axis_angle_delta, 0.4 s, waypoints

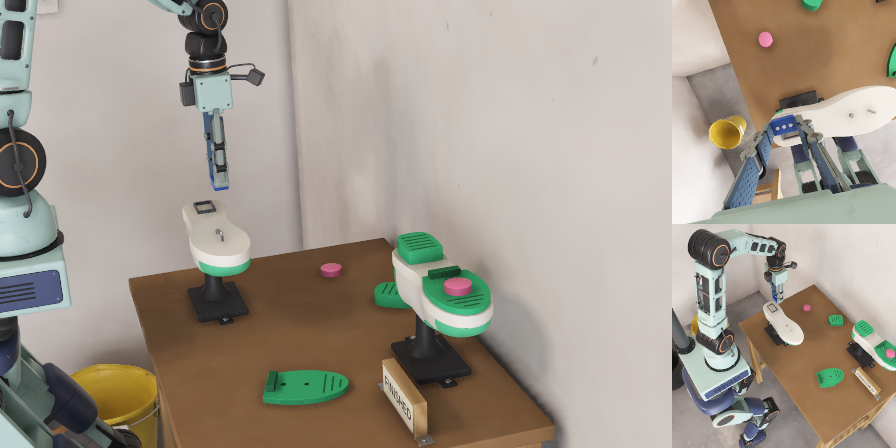R 387 129 235, 1 0 -100, 0 -100 0, 39. Camera 81 -1742 876, 25 89 -37, 96 -28 -5

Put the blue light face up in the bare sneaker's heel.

position: -3.2 -0.5 -0.4; rotation: -0.22 0.93 -0.29 0.7; gripper: 3.3
